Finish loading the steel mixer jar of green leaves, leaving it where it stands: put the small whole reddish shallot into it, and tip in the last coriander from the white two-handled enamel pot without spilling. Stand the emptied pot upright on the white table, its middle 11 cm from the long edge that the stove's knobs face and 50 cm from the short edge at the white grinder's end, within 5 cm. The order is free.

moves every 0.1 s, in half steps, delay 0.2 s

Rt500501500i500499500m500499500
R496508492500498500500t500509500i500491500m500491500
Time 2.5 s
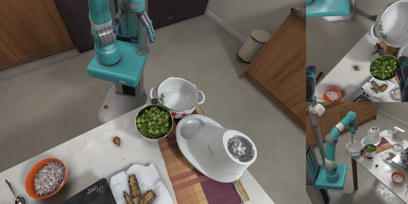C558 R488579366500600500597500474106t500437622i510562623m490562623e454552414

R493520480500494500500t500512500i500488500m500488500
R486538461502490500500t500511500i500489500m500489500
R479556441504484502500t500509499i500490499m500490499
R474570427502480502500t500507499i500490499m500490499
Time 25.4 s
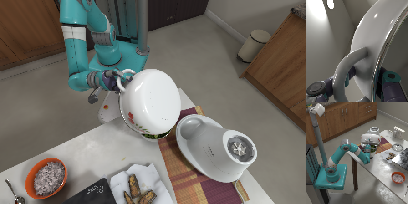C558 R486590326583455467542589483000t500493619i510505623m490504622e441565384

R488512503495498484500
hold
hold
hold
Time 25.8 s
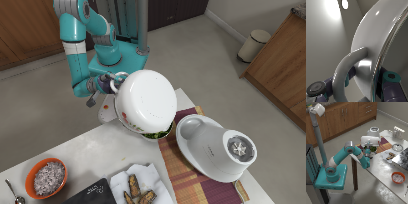C558 R482594328577445469551583480000t500493619i510505623m490504622e441569379

Rt500515493i500478487
R500496500498500496500
hold
hold
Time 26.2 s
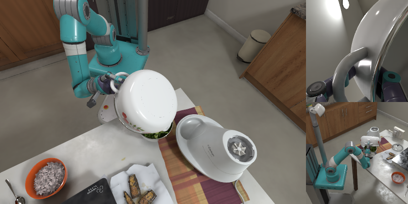C558 R482594328577444469552583480000t500493619i510505623m490504622e441569378

hold
hold
hold
R502494498
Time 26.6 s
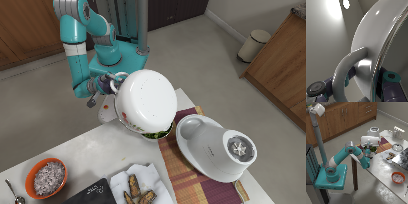C558 R482594328577444469552583480000t500493619i510505623m490504622e441569378

Rm500479487
hold
R500496500
R500496500498500496500
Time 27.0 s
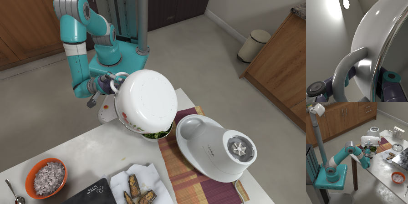C558 R482594327577444469552583480000t500493619i510505623m490504622e441569378

Rt500514494i500477486
hold
hold
hold
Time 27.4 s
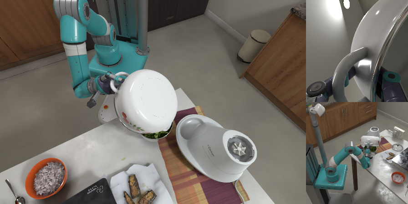C558 R482594328577444470552583480000t500493619i510505623m490504622e441569378

hold
hold
hold
hold
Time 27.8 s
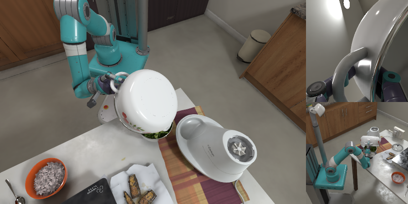C558 R482594328577444470552583480000t500493620i510505623m490504622e441569378

hold
R496480506500490504500
R487462513503480514500
R479442525505468526500
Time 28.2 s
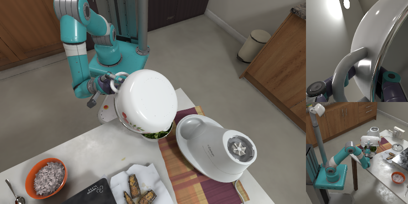C558 R482594328577444470552583480000t500493620i510505623m490504622e441569378

R476432531506462536500
R474434531506460544500
R477446529504462548500
R479466523500466550500
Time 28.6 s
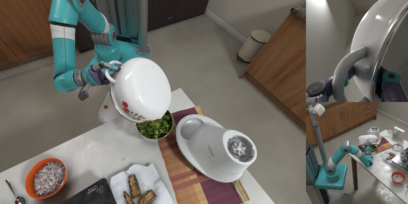C558 R479584332591461485538592493000t500493620i510505623m490504622e437562388

R483484515495470552500
R488502509493474554500
R490516505491476556500
R492528502487478555500
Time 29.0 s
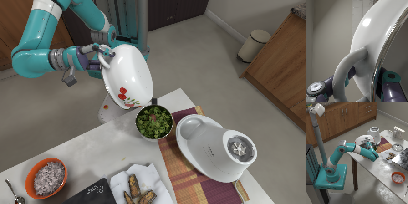C558 R474578338600499510501600498000t500493620i510505623m490504622e435560393

R494536498485478555500
R492544496483478555500
R490548496479476555500
R490552494477476555500
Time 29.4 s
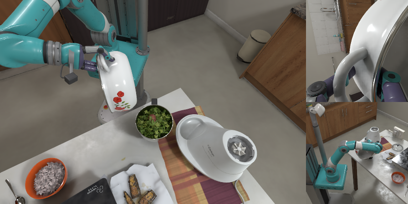C558 R472585339588541524461591487000t500492620i510505623m490504622e436562389

R490556492475474553500
R489558489471472551500
R485558489470470549500
R485560487468468546500
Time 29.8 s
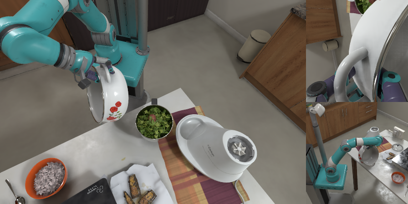C558 R470597337559575528433566465000t500492620i510505623m490504622e441563386

R485564485466466544500
R485566483462466542500
R483568481460466540500
R481572481456464536500
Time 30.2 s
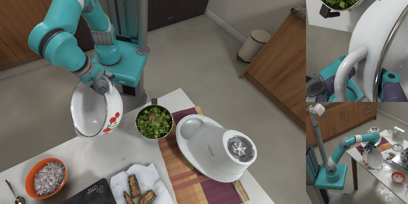C558 R466611334525595519428531438000t500492620i510505623m490504622e447561389

R481576479454462534500
R481580479452462530500
R481584479453462526500
R483588481455466520500
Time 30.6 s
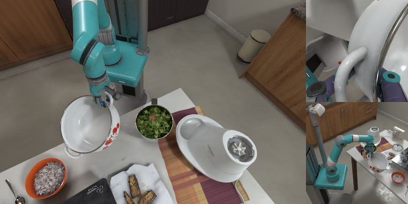C558 R461628329497600493444492417000t500491620i510504623m490504622e451558397

R485586485459470516500
R492570492470478509500
R498552498482486503500
R498538502490494502500
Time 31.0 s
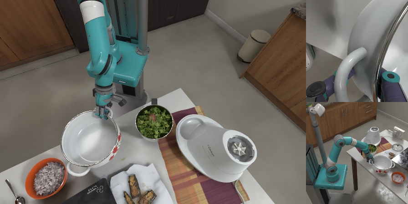C558 R457647324488592462469460414000t500491620i510504623m490503622e452557398

R498530502
R498524500
R498520500
R498510500
